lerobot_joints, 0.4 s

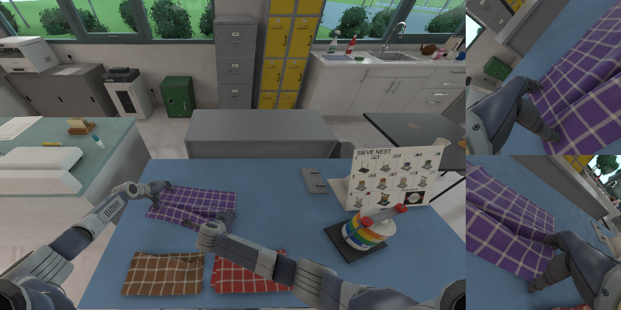R joints -12 24 -59 69 -17 -82 91, 425 49 814, 1 0 -100, 94 -35 1, 96, tips 15 -9 124, 21 101 125, 4 106 125, -13 101 122, -27 100 105. L joints 57 51 -89 50 81 -33 -36, 577 348 813, 1 -1 -100, -94 34 -1, 96, tips 15 16 121, 21 -103 125, 4 -110 125, -13 -107 122, -28 -104 102. Torso joints 696. Base. Head 0 44. Camera 114 2 1561, 72 0 -70, 0 -100 0
{"right_j1.pos": -12.3, "right_j2.pos": 24.2, "right_j3.pos": -58.7, "right_j4.pos": 69.3, "right_j5.pos": -17.1, "right_j6.pos": -82.1, "right_j7.pos": 91.3, "right_grip.pos": 100, "right_thumb_x.pos": 15.0, "right_thumb_y.pos": -8.7, "right_thumb_z.pos": 124.1, "right_index_x.pos": 21.1, "right_index_y.pos": 101.1, "right_index_z.pos": 125.4, "right_middle_x.pos": 4.3, "right_middle_y.pos": 106.2, "right_middle_z.pos": 124.6, "right_ring_x.pos": -12.8, "right_ring_y.pos": 101.2, "right_ring_z.pos": 122.0, "right_little_x.pos": -27.3, "right_little_y.pos": 99.7, "right_little_z.pos": 104.8, "left_j1.pos": 56.8, "left_j2.pos": 51.2, "left_j3.pos": -89.0, "left_j4.pos": 49.9, "left_j5.pos": 81.4, "left_j6.pos": -33.1, "left_j7.pos": -36.4, "left_grip.pos": 100, "left_thumb_x.pos": 14.9, "left_thumb_y.pos": 15.7, "left_thumb_z.pos": 121.4, "left_index_x.pos": 21.1, "left_index_y.pos": -103.3, "left_index_z.pos": 125.0, "left_middle_x.pos": 3.5, "left_middle_y.pos": -110.0, "left_middle_z.pos": 124.6, "left_ring_x.pos": -12.9, "left_ring_y.pos": -106.6, "left_ring_z.pos": 122.0, "left_little_x.pos": -28.5, "left_little_y.pos": -104.2, "left_little_z.pos": 102.4, "t1.pos": 696.2, "forward.pos": 0.0, "left.pos": 0.0, "turn_left.pos": 0.0, "pan.pos": 0.0, "tilt.pos": 44.1}

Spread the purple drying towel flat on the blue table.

{"right_j1.pos": -12.1, "right_j2.pos": 24.3, "right_j3.pos": -58.5, "right_j4.pos": 69.1, "right_j5.pos": -16.6, "right_j6.pos": -82.0, "right_j7.pos": 91.1, "right_grip.pos": 97, "right_thumb_x.pos": 14.8, "right_thumb_y.pos": -8.3, "right_thumb_z.pos": 124.4, "right_index_x.pos": 21.1, "right_index_y.pos": 101.1, "right_index_z.pos": 125.4, "right_middle_x.pos": 4.0, "right_middle_y.pos": 99.6, "right_middle_z.pos": 126.0, "right_ring_x.pos": -12.7, "right_ring_y.pos": 101.5, "right_ring_z.pos": 122.0, "right_little_x.pos": -27.5, "right_little_y.pos": 101.2, "right_little_z.pos": 104.5, "left_j1.pos": 56.5, "left_j2.pos": 51.2, "left_j3.pos": -89.0, "left_j4.pos": 49.6, "left_j5.pos": 81.4, "left_j6.pos": -33.3, "left_j7.pos": -36.3, "left_grip.pos": 100, "left_thumb_x.pos": 15.0, "left_thumb_y.pos": 11.2, "left_thumb_z.pos": 123.3, "left_index_x.pos": 21.2, "left_index_y.pos": -106.0, "left_index_z.pos": 124.4, "left_middle_x.pos": 4.0, "left_middle_y.pos": -105.3, "left_middle_z.pos": 125.2, "left_ring_x.pos": -12.9, "left_ring_y.pos": -106.5, "left_ring_z.pos": 122.1, "left_little_x.pos": -28.4, "left_little_y.pos": -104.4, "left_little_z.pos": 102.4, "t1.pos": 696.0, "forward.pos": 0.0, "left.pos": 0.0, "turn_left.pos": 0.0, "pan.pos": 0.0, "tilt.pos": 44.1}
